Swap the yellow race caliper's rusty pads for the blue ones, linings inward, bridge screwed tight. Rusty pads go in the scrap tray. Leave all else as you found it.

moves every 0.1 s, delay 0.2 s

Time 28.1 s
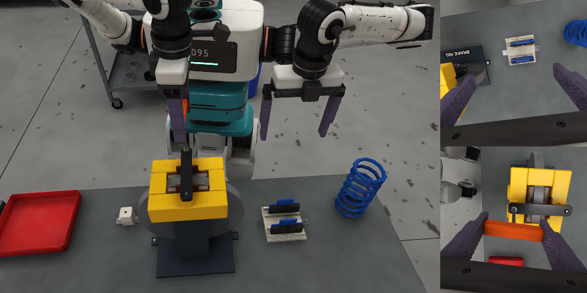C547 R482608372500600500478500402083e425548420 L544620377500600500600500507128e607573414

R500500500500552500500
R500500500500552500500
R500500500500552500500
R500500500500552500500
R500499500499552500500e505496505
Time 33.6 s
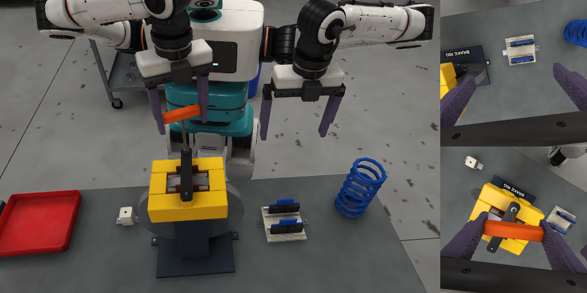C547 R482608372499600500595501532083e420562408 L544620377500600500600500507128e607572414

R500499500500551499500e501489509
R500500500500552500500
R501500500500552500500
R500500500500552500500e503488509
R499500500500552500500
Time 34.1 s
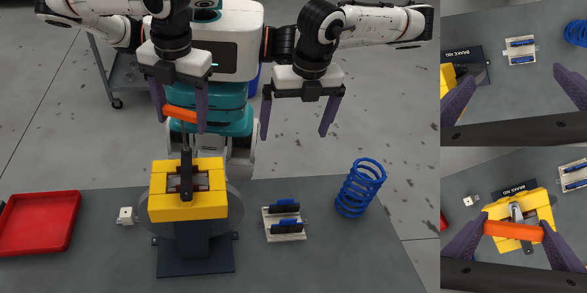C547 R482608372500600500583500444083e421557412 L544620377500600500600500507128e607573414

R500499500500552500500
R500499500500552500500
R501500500499552500500e505487512
R501500501499552500500
R500499501500552499500
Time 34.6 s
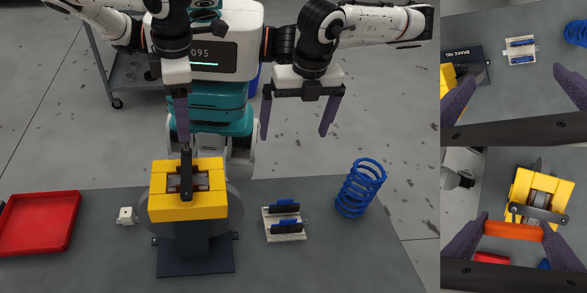C547 R482608372500600500497500400083e423550417 L544620377500600500600500507128e607572414

R500500500500552499500
R500500500500552500500
R500500500500551500500
R500500500500552500500
R500500500500552500500e513490513
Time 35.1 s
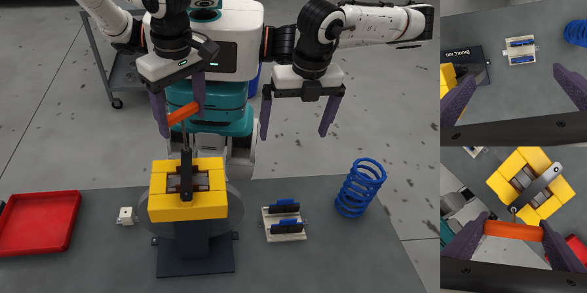C547 R482608372500600500414500449083e427545423 L544620377500600500600500507128e607572414

R500499500500552500500e510493510
R501499500500552500500e504497504
R500500500500552500500e502499501
R500500500500552500500e500500500
R500500500500552500500e500500500
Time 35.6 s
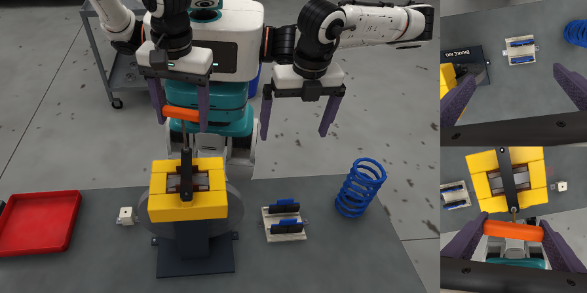C547 R482608372500600500411500545083e430542427 L544620377500600500600500507128e607573414

R500500500500552500500e500500499
R500500500500550500500e500501499
R500500500501541500500e499501499
R500500500501529500500
R500502500500516500500
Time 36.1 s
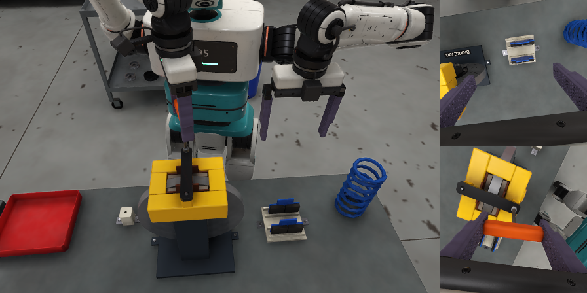C547 R482608372500600500486500599083e430542426 L544620377500600500600500507128e607573414

R500504500
R500505500
R500505500
hold
hold
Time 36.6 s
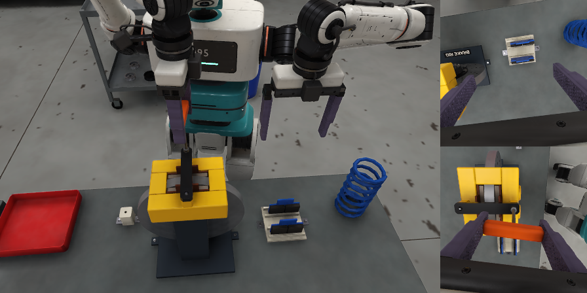C547 R482610372500600500507500600083e431542427 L544620377500600500600500507128e607572414

R500501500500489500500
R500500500500476500500
R500500500500462500500
R500500500500452500500
R499500500501448500500
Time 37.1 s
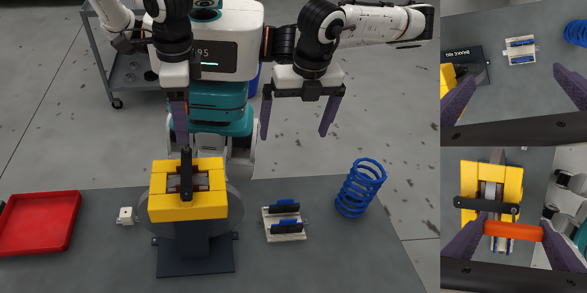C547 R482610372500600500481500598083e428544424 L544620377500600500600500507128e607572414

R499500500501447500500
R499500500500447500500
R499500500500447500500e493510491
R499500500500447500500
R500500500500447500500
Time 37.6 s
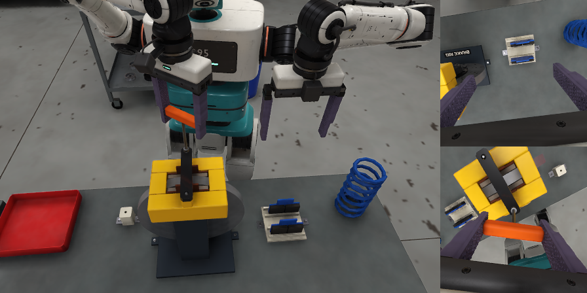C547 R482610372500600500407500536083e423550417 L544620377500600500600500507128e607573414

R500500500500447500500
R499500500500447500500
R499500500500447500500e497510492
R500500500500447500500
R500500500500447500500
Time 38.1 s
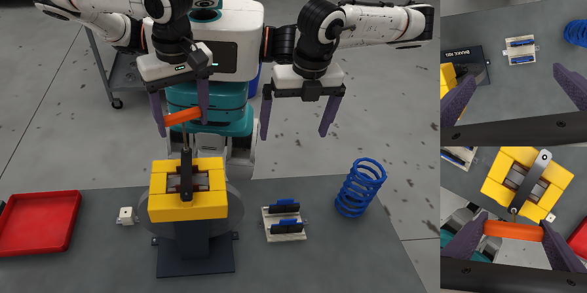C547 R482610372500600500421500439083e420557412 L544620377500600500600500507128e607573414

R500500500500447500500
R500500500500448500500
R500500500500448500500e500508494
R500500500500447500500
R500500500500447500500e500501499
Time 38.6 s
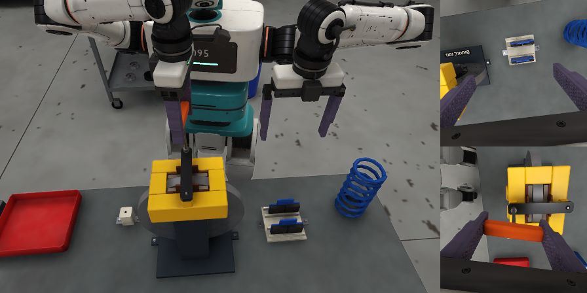C547 R482610372500600500510500400083e419563408 L544620377500600500600500507128e607573414

R500500500500447500500e501497501
R500500500500447501500e501497502
R500500500500447501500
R500500500500447501500e500500500
R500500500500447500500e500499501
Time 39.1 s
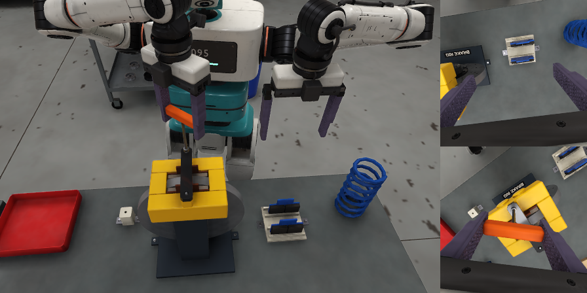C547 R482610372500600500590500456083e419564407 L544620377500600500600500507128e607573414

R500500500500449500500e500498502
R500500500500458500500
R500500500500471501500e500501499
R500498500500489501500
R500496500500503500500
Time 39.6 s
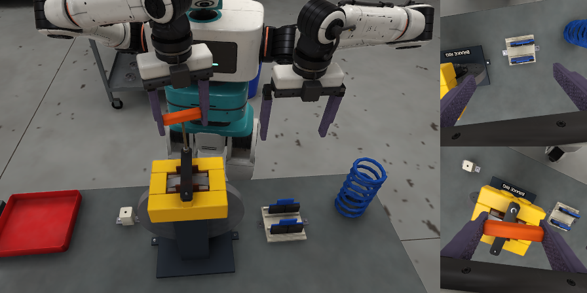C547 R482610372500600500590500543083e419563407 L544620377500600500600500507128e607572414

R499494500500506500500
R499495500500504500500
R501497500500511500500
R501499500500523500500
R500500500500537500500e500492507
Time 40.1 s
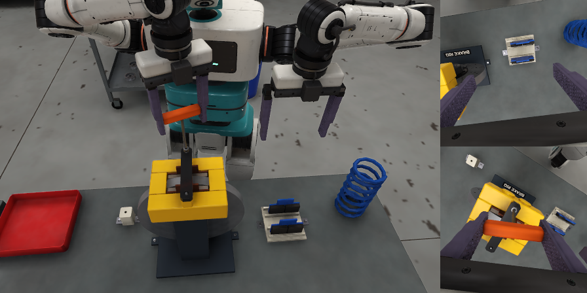C547 R482608372500600500591500541083e420562408 L544620377500600500600500507128e607572414

R499500500500547500500
R500499500500551499500
R500500500500552499500e501489509
R499500500500552500500
R500499500500552500500
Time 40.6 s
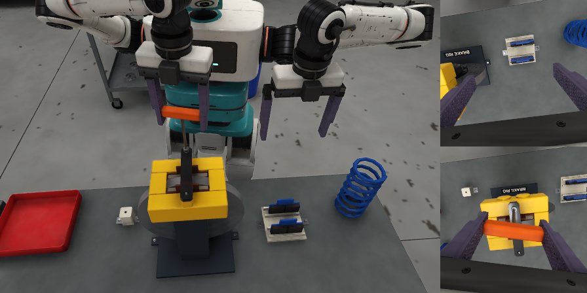C547 R482607372500600500593500462083e421557412 L544620377500600500600500507128e607573414

R501499500500552500500
R500500500500552500500e504487510
R500500500500552500500
R500500501500552500500
R500500500500552500500e506489512
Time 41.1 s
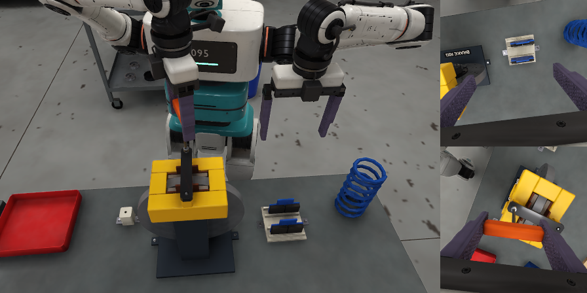C547 R482607372500600500517500402083e423551417 L544620377500600500600500507128e607572413

R500500500500552500500
R500499500499552500500
R500500500499552500500
R500500501500552500500
R500500501500552500500
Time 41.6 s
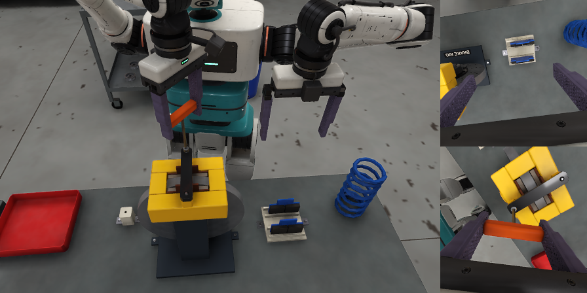C547 R482607372500600500426500433083e427545423 L544620377500600500600500507128e607572414

R501499500500552500500
R501500500500552500500e506497505
R500500499500552500500e500500500
R500500500500551500500e499501499
R500500500500552500500e500500501
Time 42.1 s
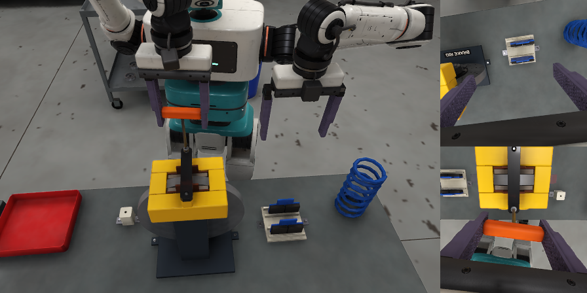C547 R482608372500600500404500527083e430542426 L545620377500600500600500507128e607572414

R500500500500552500500e500500500
R500499500500552500500e500500500
R500500500500550500500e500500500
R500500500500541500500
R500500500500530500500
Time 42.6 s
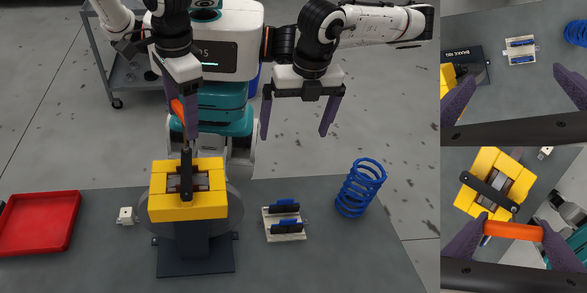C547 R482607372500600500470500595083e430542426 L544620377500600500600500507128e607573414

R500502500500516500500
R500504500
R500505500
R500505500
hold
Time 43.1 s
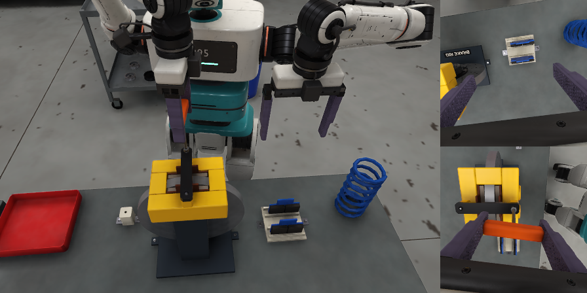C547 R482609372500600500507500600083e431542427 L544620377500600500600500507128e607573414

hold
R500500500500489500500
R500500500500476500500
R500500500500463500500
R500500500500453500500
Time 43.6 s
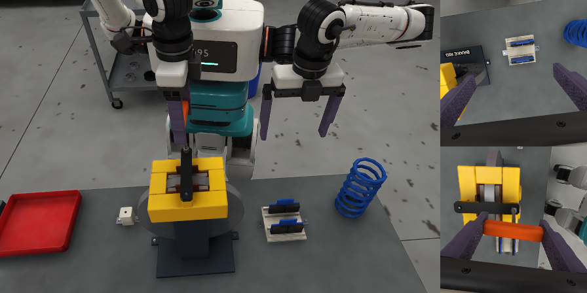C547 R482610372500600500495500600083e430543426 L544620377500600500600500507128e607573414

R499500500500448500500
R499500500500447500500
R499500500501448500500
R500500500500448500500e494510490
R500500500500447500500
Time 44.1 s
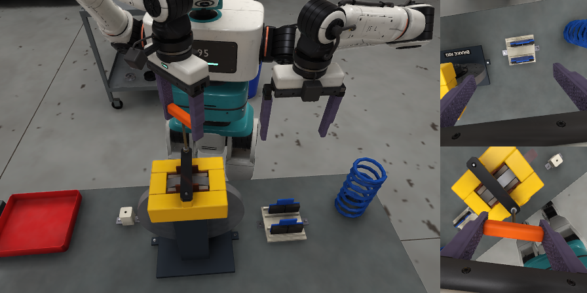C547 R482609372500600500417500555083e424549419 L544620377500600500600500507128e607573414

R500500500500447500500
R499500500500447500500
R499500500500447500500
R499500500500448500500e497509492
R500500500500448500500
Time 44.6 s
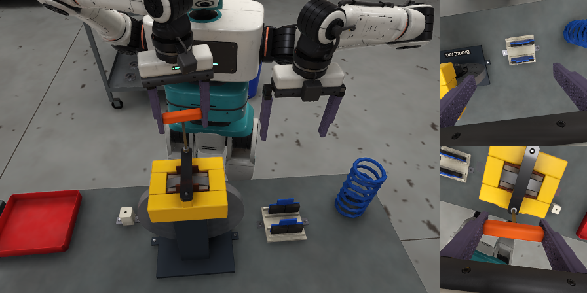C547 R482609372500600500409500458083e421555413 L544620377500600500600500507128e607573414

R500500500500447500500
R500500500500447500500
R500500500500448500500
R500500500500448500500e500508494
R500500500500447500500
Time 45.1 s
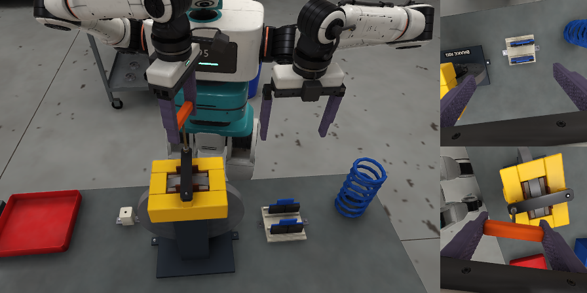C547 R482609372500600500488500401083e419561409 L544620377500600500600500507128e607573414

R500500500500447500500e501502498
R500500500500447501500
R500500500500447501500e501498501
R500500500500448500500
R500500500500448500500e500499501
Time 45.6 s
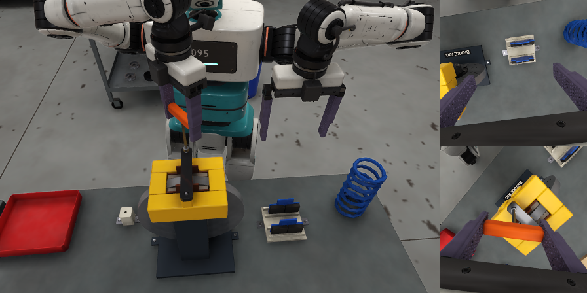C547 R482609372500600500578500437083e419563407 L544620377500600500600500507128e607572414

R500500500500447500500e501498501
R500500500500449501500
R500500500500458501500
R500500500500470500500
R500500500500484500500
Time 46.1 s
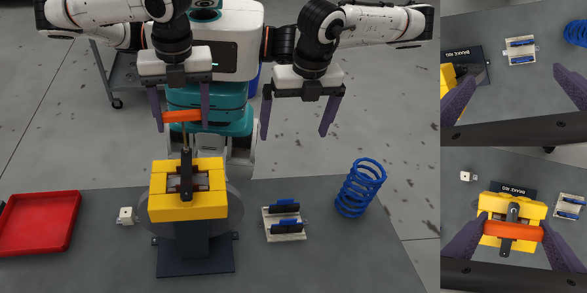C547 R482609372500600500596501530083e419565406 L544620377500600500600500507128e607573414

hold
hold
R500498500500505500500 L500500500500500500460
R500496500500509500500e500494504 L499500500500500500460
R500491500500507500500e502488508 L494498498500500500460
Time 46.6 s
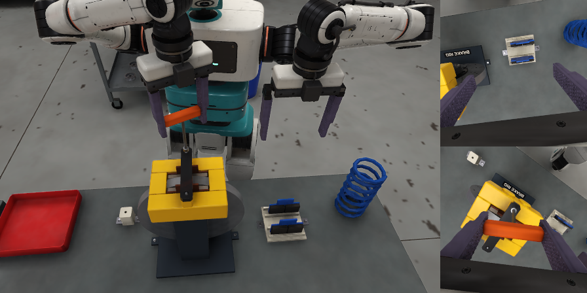C547 R482609372500600500588501548083e420565406 L544620377500600500600500507128e607573414

R497485500e502485510 L487496496500500500460
R483483501500502500500e491489510 L472497491500500500460e478485487
R467484501500504500500e477495510 L459499487500500500462
R454491501500505499500e466495514 L451500485
R448497501500506500500e460494520 L449500484
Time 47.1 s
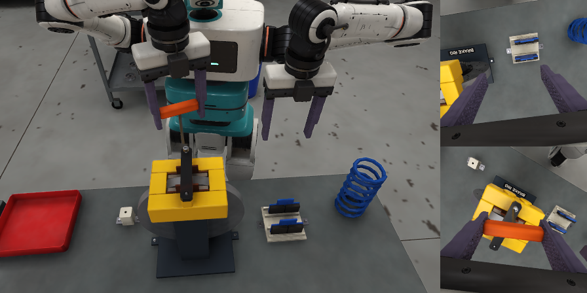C547 R477603372499600499592501539083e415560411 L536619374500600500600500507078e598567408

R446500502500506500500e460499519 L449501484
R447502502501506500500e462506516 L449501484
R448508501501506501500e464511515 L449501484
R450516502500507501500e465514515 L449500484
R458528502500507501500e466518514 L451500484
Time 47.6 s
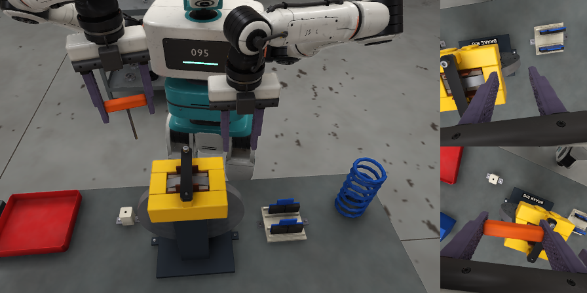C547 R449602373501600500596499528083e393561420 L507620365500600501600500507050e572561396

R467538501500506500500e471521511 L455500486
R479546500500504500500e477522507 L467500489
R489550500500504500500e483521503 L480500493
R497552500500504500500e488520500 L492499496
R500553500500503500500e491519498
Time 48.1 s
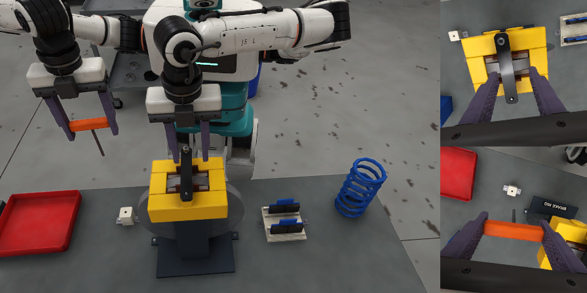C547 R430622373500600500598500517083e378573426 L484620358500600501600500507050e550562391

R500553500500502500500e492524495
R500553500500502500500
R500553500500503500500
R500552500500503500500 L500500500
R500550500499503500500
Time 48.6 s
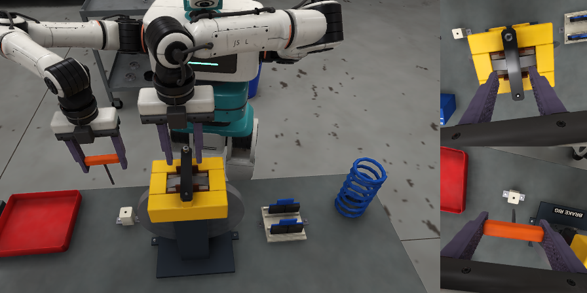C547 R429652373500600500599500512083e374585423 L483620357500600500600500507050e549563391

R500546500e499516496
R500534500500502499500
R501521500
R500509500
R500502500
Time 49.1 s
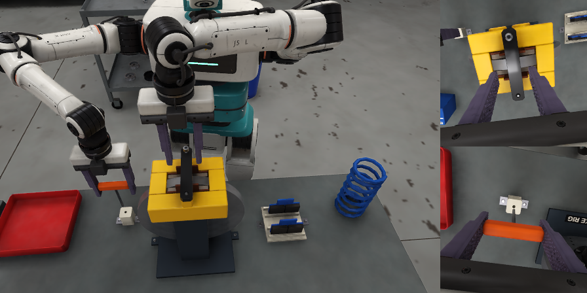C547 R429676373500600500600500507083e373594421 L483620357500600500600500507050e549563391

hold
hold
R500505499 L500507500500500499492
R500512499 L500515500
R500518500 L500520500
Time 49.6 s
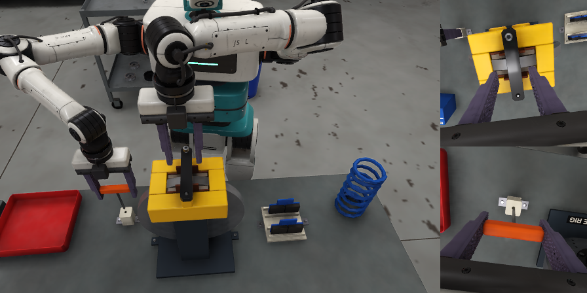C547 R430678373500600500600500507083e373595421 L483621357500600500600500507050e549563391

R500521500 L501521500
R500522500499500500500 L501518501
R500522500 L500513501
R500517500 L500506500
R500511500 L500502500
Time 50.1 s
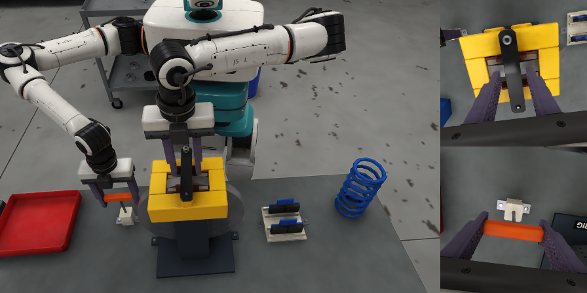C547 R430690373500600500600500507083e374600419 L483631357501600500600499507042e551567389

R500505500
hold
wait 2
R500500500500500500525 L500500500500500500460
L500500500500500500460
L500500500500500500460
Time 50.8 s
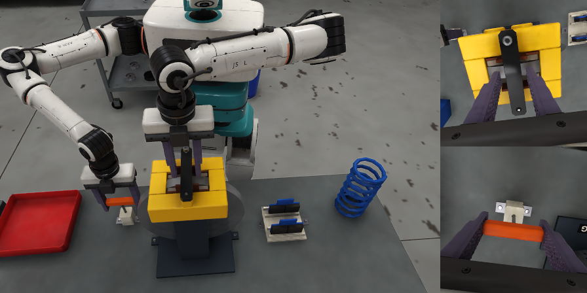C547 R430693373500600500600500507083e374601419 L483631357501600500600499507042e551567389

hold
L500500500500500500474
hold
hold
hold
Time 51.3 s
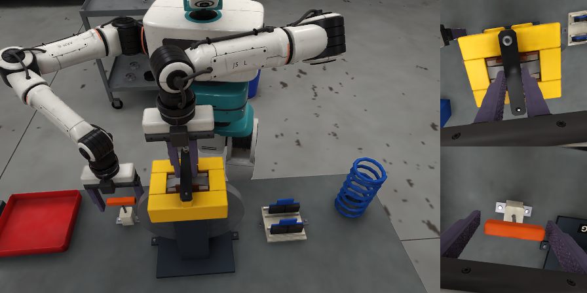C547 R430693373500600500600500507108e374601419 L483631357501600500600499507025e551567389

hold
hold
R500492500 L500496500
R500483500 L500492500
R500471500e499485503 L501486501
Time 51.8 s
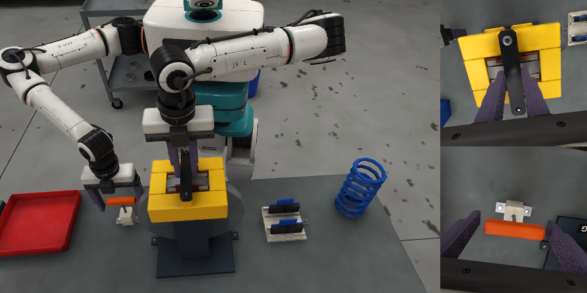C547 R430691373500600500600500507108e374601419 L483631357501600500600499507025e551567389

R500463500e500479504 L505483502
R500468500e499485504 L518487507e518491506
R500479501 L531495512e534493507
R501490501 L536504513e539498506
R501497500 L533513512e535503505
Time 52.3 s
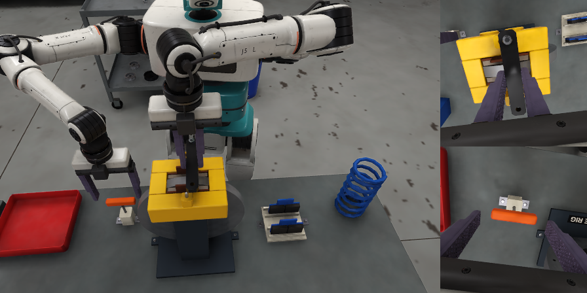C547 R429676373500600499600500507108e373593421 L491625360500600499600500507025e559563392

L519515507e521504502
L506514502
L500509500
hold
hold
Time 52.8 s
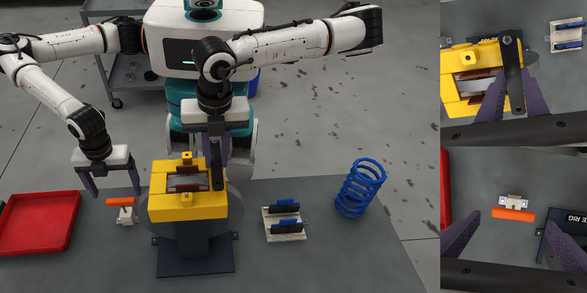C547 R430675373500600500600500507108e373593421 L500632364501600500600499507025e569565392

hold
L500503500
L501506500
L501509500
L500510500
L500509501
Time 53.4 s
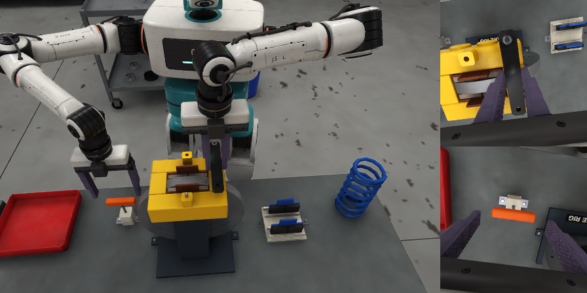C547 R430675373500600500600500507108e373593421 L500633364501600500600499507025e569566392

L501507501500500501500
L501504500
R500500500
hold
hold
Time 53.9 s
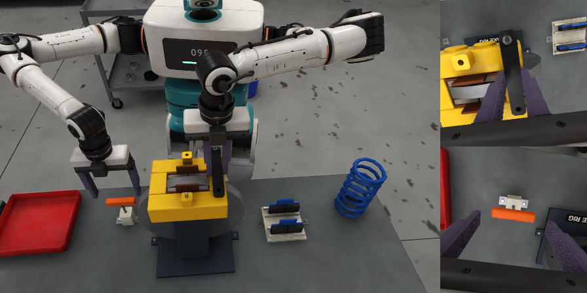C547 R430675373500600500600500507108e373593421 L500637364500600500600500507025e571568391

L500500500500500500513
hold
hold
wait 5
R500493500500503500460 L500494500
R500483500500507500460 L502486500500499500500
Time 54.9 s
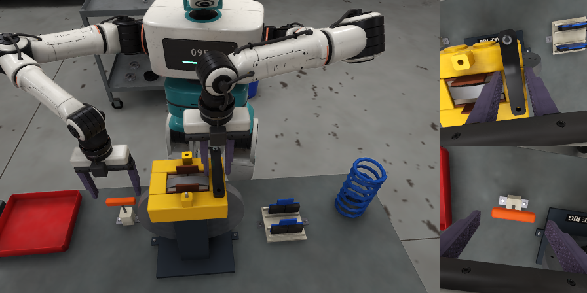C547 R430675373500600500600500507108e373593421 L500637364500600500600500507038e571568391

R500468500500512500460 L512481500500495500500
R500456500500517500500 L526480500500489500500e519490513
R500450500501520500500 L539487500500484500500
R501448500501521501460e506475504 L548495499500481500500
R505447498501523501460e510473501 L551500498501479500500
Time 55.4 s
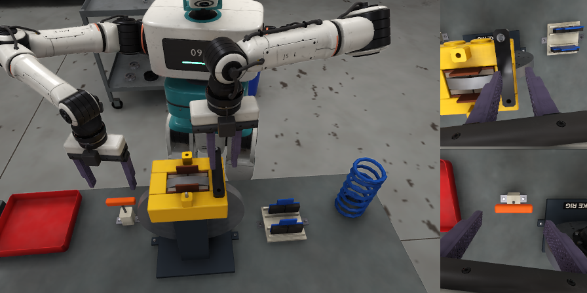C547 R429659373500600499599500485080e373586424 L508629364500600500598500519038e579564396

R511448496500525500460e515474497 L551501499501478499500
R521454492500527500460e522474491 L550505499500477499500
R529461487500529500460e531474485 L549510499500476499500
R539471483500529500480 L545521499500474500500
R545481481500527500500 L538531499500472500500
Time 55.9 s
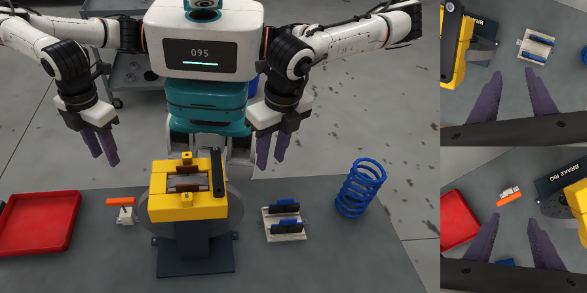C547 R436631370500600500580500441025e384571420 L536630363500600500582500558038e600569407

R548490479500525500500 L527539499501472499500
R549496479500523499500 L517545499501474499500e510514503
R549500479500522499500 L508549499500476500500e507518498
R549501478499521500500 L503550500499478500500e505522494
R547501479499520500500 L501550500499479500500e502521492
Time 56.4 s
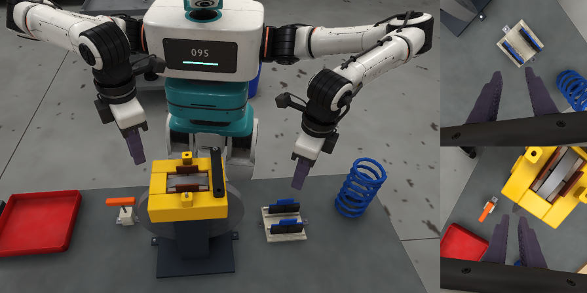C547 R462623360500600501543501410016e410565408 L552651363500600501542499591038e609580411

R542502482499519499500 L500550500500479500500e501523491
R528506487499515499500 L500547500500480500500e500523491
R514510493499510500500 L500542500499482500500e499517493
R504507497 L499531500499487500500e499511495
L499519500500493500500e498505496
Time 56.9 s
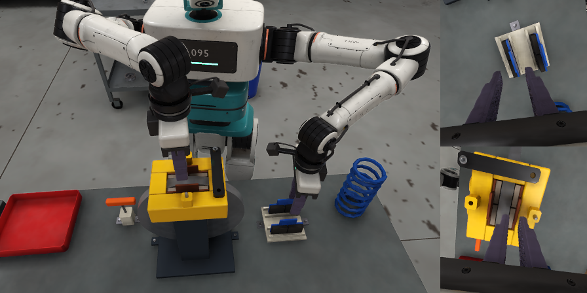C547 R483625351500600501510501400016e432568403 L553678363500600501503499600038e609591406

R499500500 L500508500500497500500
hold
hold
hold
hold
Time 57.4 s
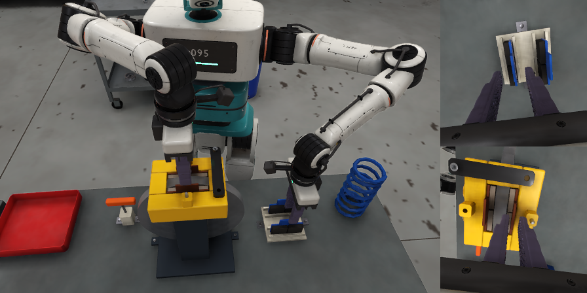C547 R484627350500600500508500400016e431568403 L552685363500600500493500600038e609592405

R500505500 L499507500500500500484e502506500
R500509501 L499514500e501513498
R500512500 L500518500
R501512500 L500519499
R500511500 L500516500
R500511500500500499500 L500512500
